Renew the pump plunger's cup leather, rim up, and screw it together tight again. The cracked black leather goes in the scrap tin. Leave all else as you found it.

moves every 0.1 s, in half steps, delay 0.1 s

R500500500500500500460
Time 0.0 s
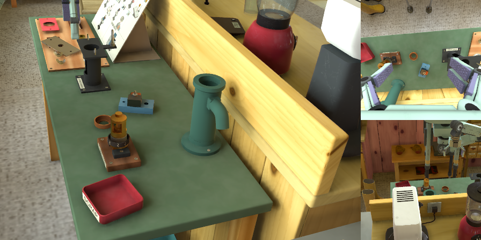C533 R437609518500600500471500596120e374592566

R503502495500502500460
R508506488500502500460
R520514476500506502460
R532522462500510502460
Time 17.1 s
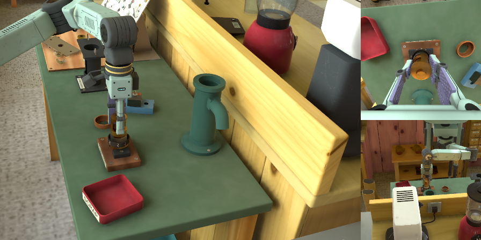C533 R473653476500600499455501589039e421608549

R500500502502390502500
R498500502502394502500e497486494
R498500502503392504500e503498495
R498500500503390504500e508506497
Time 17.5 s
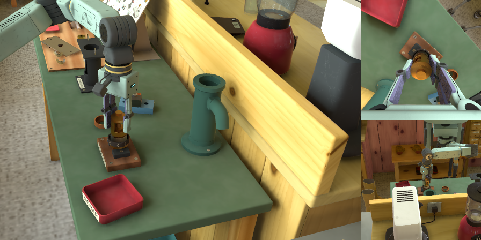C533 R473653476501600499405501530038e419604549

R498500500501392504500e505500495
R498500500501392504500e506504497
R498500500501392504500
R498500500499392504500e504504499
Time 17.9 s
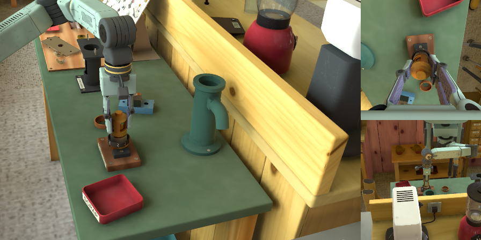C533 R473653476502600500411502454038e419603549

R498500500499392504500e502502500
R498500500498392502500e506512501
R498500500498394502500e500504502
R498500500496392503500e505512503
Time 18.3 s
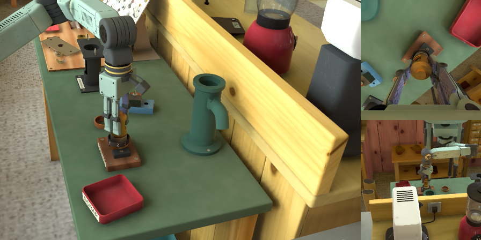C533 R473653476501600501469502405038e420603548

R498500500496390501500e498502502
R500500500496392501500e498504502
R500500500498390500500e498502502
R500500500498392498500e501510506
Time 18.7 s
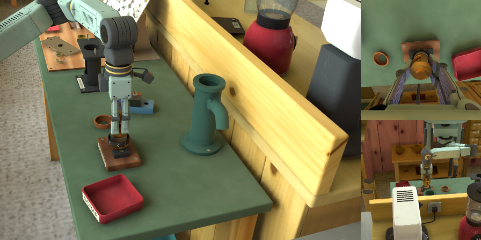C533 R473653476500600501545501411038e420603548

R500500500498390498500e497504507
R500500500498394498500e494496503
R500500500498394498500e497502505
R500500500499404496500
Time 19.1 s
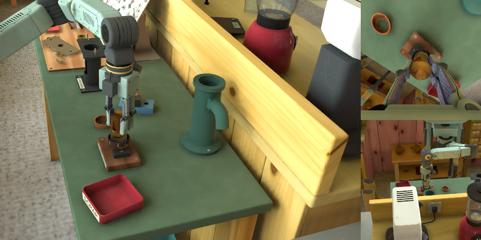C533 R473653476499600501595501469038e420603548

R500500500500416498500e490484500
R500500500500442498500
R500502500500470498513
R500502500502492498500
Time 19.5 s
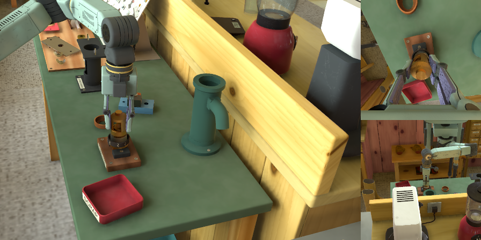C533 R472653476499600500598501521038e419600548

R500500500502512498500
R500498500500546498500
R500500500498580500500
R500502500500600500500
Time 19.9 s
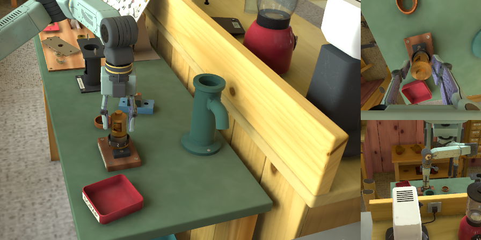C533 R472653476500600500600500501051e420603549

R502500500500608500500
R500500500500614500500e519542503
R500500500500612500500
R500502500500612500500e506514501
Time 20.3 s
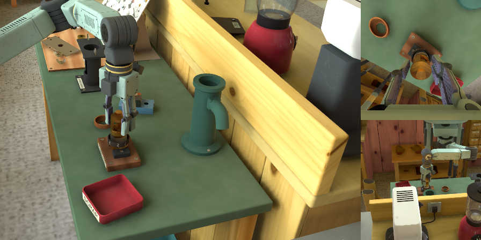C533 R473653476500600500570500429051e423611549

R500500498500614500500
R500500500500612500500e500500500
R500500500500612500500e498496500
R500500502500612500500e500500500
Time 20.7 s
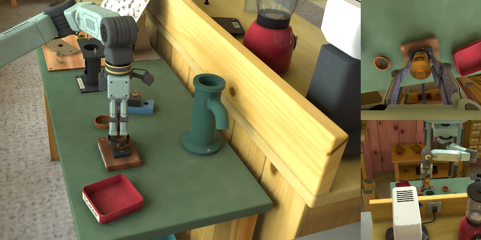C533 R473653476500600500496500400051e424612549

R500500500500616500500e498498500
R500500500500614500500
R500498500500616500500e498496500
R500500498498614500500e500500500
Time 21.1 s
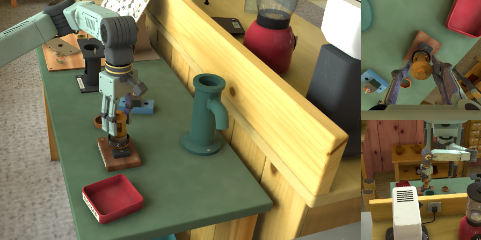C533 R472653476500600500423500436051e424612549

R500500500500612500500e498496500
R500502500500612500500e500500500
R500500500500612500500e502502500
R500500500500612500500e500498500
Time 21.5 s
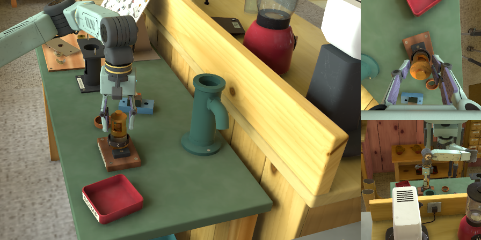C533 R473653476500600500401500512051e424612549

R500500500500616500500
R500500500500612500500e498498500
R500500500500614500500e500498498
R500500502500606500500e498492498
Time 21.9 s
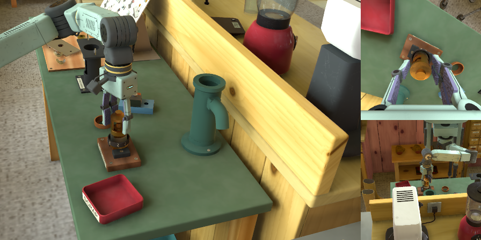C533 R473653476500600500442500582051e424612549

R500500500500594500500e498492498
R500500500500560500500
hold
hold
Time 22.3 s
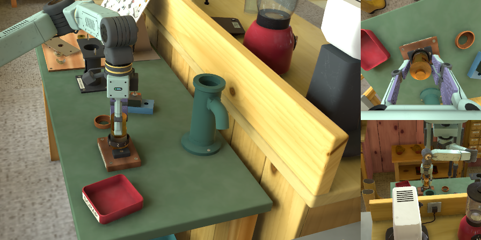C533 R472653476500600500494500600051e423612549

hold
R500500500500498500477
R500500500500494500500
R500500500500476500500
R500500500500452500500
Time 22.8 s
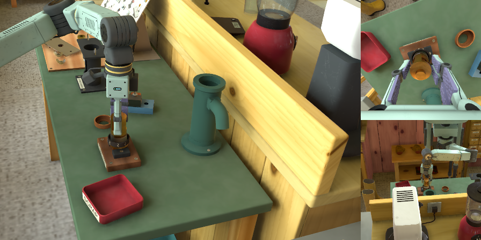C533 R473653476500600500490500600045e423611549

R500500500500424500500
R500500500500404500500
R500500500500394500500
R500500500500390500500e487474498
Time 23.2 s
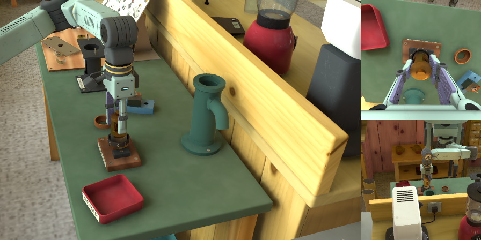C533 R473653476500600500438500578039e421605549

R500500500500392500500e494486499
R500500500500392500500e498500502
R500500500500390500500e500502502
R500500502500390500500e500506502
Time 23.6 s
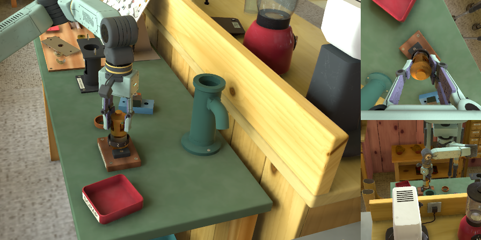C533 R473653476500600500401500512038e420603548

R500500502500390500500e500504502
R500498500500392500500e496494501
R500498500502392500500e498496500
R500498500502392500500e498498500
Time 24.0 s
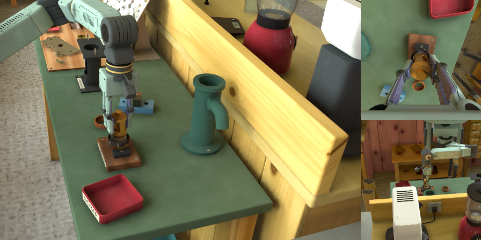C533 R473653476500600500422499437038e420603549

R500498502502392500500e502504500
R498498502502392500500e500498500
R498498500502394500500e502502500
R498498500502394500500
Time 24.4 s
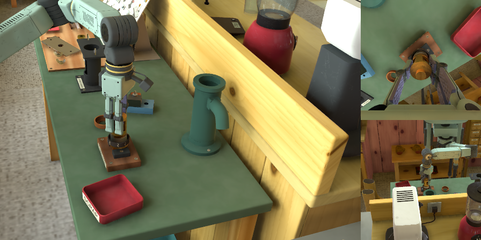C533 R473653476500600499489499401038e420604549

R498498500502392502500e501496496
R498498500502392502500e502498498
R498498500502390502500e506506499
R498498500502392502500e501496496
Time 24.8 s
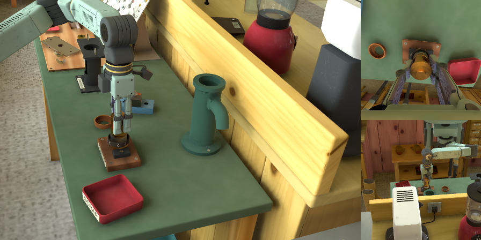C533 R473652476500600499562499421038e420604549

R498498500502390502500e504504497
R498498500500394502500e501496496
R500498500500404502500
R500498500500416502500
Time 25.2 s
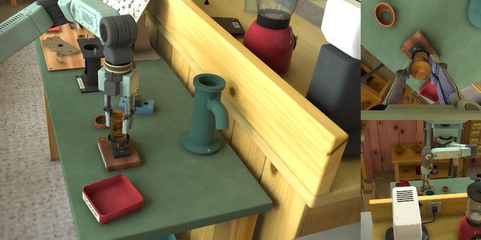C533 R473652476500600500599500487038e419602548

R500496500500442500500
R500492500500468500500
R500494500500488500500
R500496500500496500500
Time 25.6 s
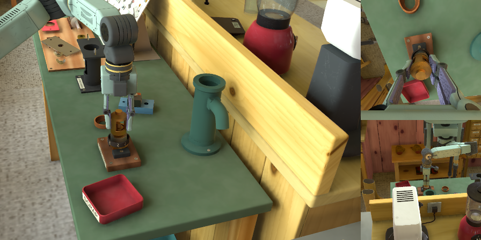C533 R473652476500600500597500523038e418598547

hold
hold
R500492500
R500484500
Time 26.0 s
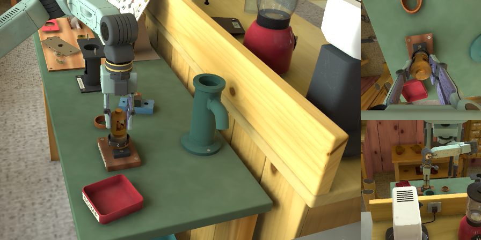C533 R473651476500600500597500524038e417598547

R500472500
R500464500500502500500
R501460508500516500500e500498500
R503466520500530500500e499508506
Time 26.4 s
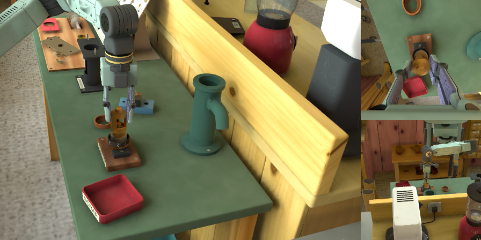C533 R473644477500600500598500519040e417596547

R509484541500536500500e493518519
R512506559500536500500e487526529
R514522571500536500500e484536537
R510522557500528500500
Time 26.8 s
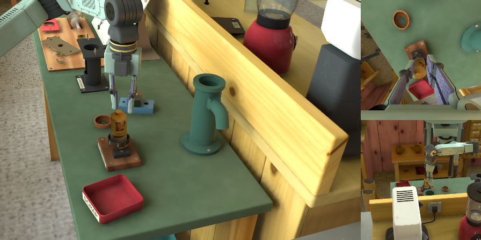C533 R475644488500600500600500493028e414602553

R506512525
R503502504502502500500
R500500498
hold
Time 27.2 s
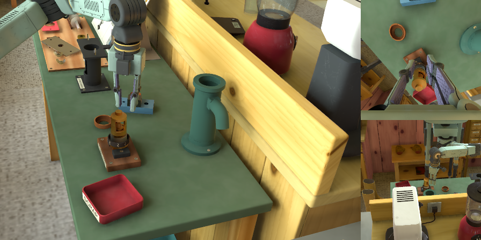C533 R476646491500600500599500487028e414603554

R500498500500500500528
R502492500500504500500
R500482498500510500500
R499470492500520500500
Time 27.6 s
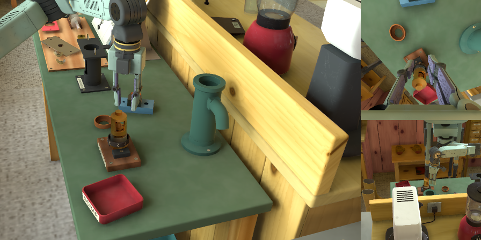C533 R476644491500600500599500484042e414603554

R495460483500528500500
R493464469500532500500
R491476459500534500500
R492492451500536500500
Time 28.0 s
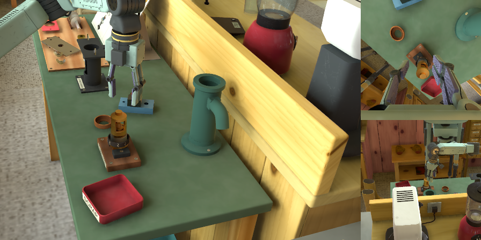C533 R474637485500600500593500463056e417601550

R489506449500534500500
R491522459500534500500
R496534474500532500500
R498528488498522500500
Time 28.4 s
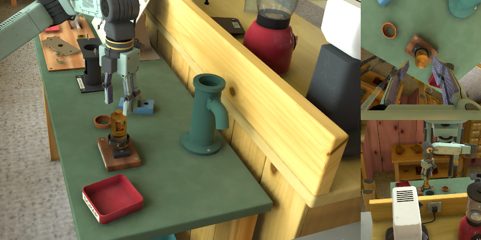C533 R473640477500600500581500441056e421603547

R499512494498510500500
hold
hold
R500510502
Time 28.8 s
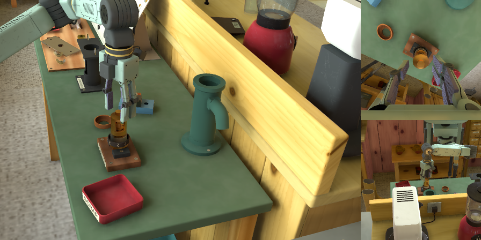C533 R473642476500600500578500437056e422604547

R500522502
R500538502
R500546500e505524507
R500542500e505524507
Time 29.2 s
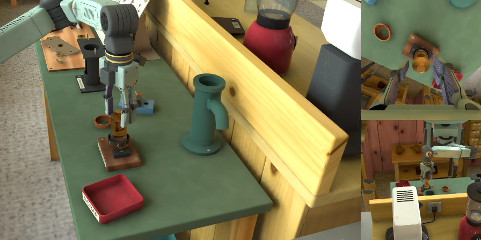C533 R473649476500600500578500438056e422608549

R500528500e505516503
hold
R500504500
hold
